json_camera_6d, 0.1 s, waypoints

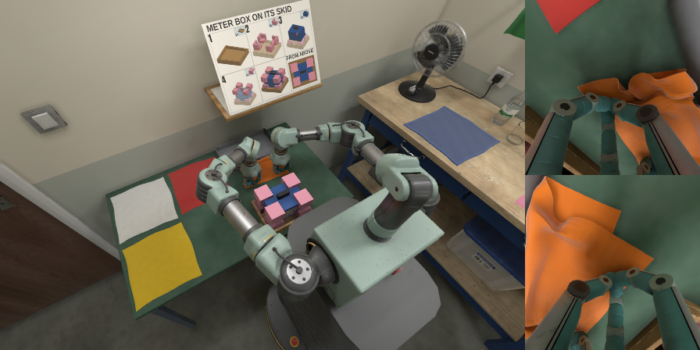R 78 -24 1226, -2 56 82, 43 75 -50, 0, tips 0 -1 147, 9 4 140, -3 8 147. L -53 32 1188, 0 59 81, -46 -71 52, 0, tips 0 0 145, 8 -4 140, -3 -9 146. Base. Camera 993, 0 -59 -81
{"right": {"position": [0.078, -0.024, 1.226], "rotation": [0.905, -0.342, 0.255, 0.426, 0.751, -0.505], "gripper": 0.000, "thumb": [0.000, -0.001, 0.147], "index": [0.009, 0.004, 0.140], "middle": [-0.003, 0.008, 0.147]}, "left": {"position": [-0.053, 0.032, 1.188], "rotation": [-0.886, 0.377, -0.271, -0.465, -0.714, 0.524], "gripper": 0.000, "thumb": [0.000, 0.000, 0.145], "index": [0.008, -0.004, 0.140], "middle": [-0.003, -0.009, 0.146]}, "base": [0.000, 0.000, 0.000]}

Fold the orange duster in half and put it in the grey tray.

{"right": {"position": [0.080, -0.020, 1.229], "rotation": [0.904, -0.345, 0.252, 0.426, 0.749, -0.507], "gripper": 0.028, "thumb": [0.000, 0.025, 0.127], "index": [-0.006, -0.004, 0.129], "middle": [0.028, -0.016, 0.117]}, "left": {"position": [-0.053, 0.036, 1.189], "rotation": [-0.885, 0.375, -0.275, -0.465, -0.715, 0.522], "gripper": 0.026, "thumb": [0.000, -0.023, 0.128], "index": [-0.009, 0.006, 0.128], "middle": [0.025, 0.015, 0.118]}, "base": [0.000, 0.000, 0.000]}
